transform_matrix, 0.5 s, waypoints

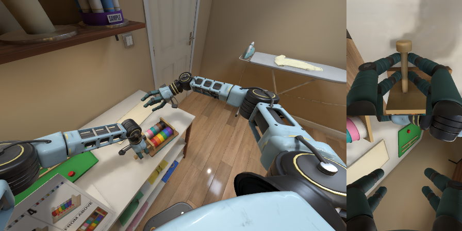R 581 -106 1048, 12 88 -45, -34 46 82, 67, tips 18 -42 131, 19 42 132, -19 41 131, -19 -41 131. L 460 9 832, 0 0 -100, 95 31 0, 7, tips 19 11 130, 19 -12 130, -19 -10 130, -19 13 130. Base. Camera 127 -34 1449, 61 -28 -74, -41 -91 0
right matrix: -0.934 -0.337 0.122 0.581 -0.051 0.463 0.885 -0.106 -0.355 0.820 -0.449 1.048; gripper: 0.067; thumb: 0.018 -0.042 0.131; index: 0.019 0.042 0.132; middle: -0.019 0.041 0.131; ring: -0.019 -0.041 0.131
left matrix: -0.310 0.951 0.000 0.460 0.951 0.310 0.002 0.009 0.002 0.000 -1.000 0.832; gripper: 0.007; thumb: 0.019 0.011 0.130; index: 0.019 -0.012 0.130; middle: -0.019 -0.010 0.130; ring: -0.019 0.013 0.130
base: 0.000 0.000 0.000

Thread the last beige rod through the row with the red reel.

right gripper: 0.068; thumb: 0.018 -0.041 0.131; index: 0.019 0.042 0.131; middle: -0.019 0.042 0.131
left matrix: -0.310 0.951 0.001 0.472 0.951 0.310 -0.001 -0.019 -0.001 0.001 -1.000 0.832; gripper: 0.000; thumb: 0.019 0.004 0.127; index: 0.019 0.002 0.124; middle: -0.019 0.002 0.125; ring: -0.019 0.002 0.126
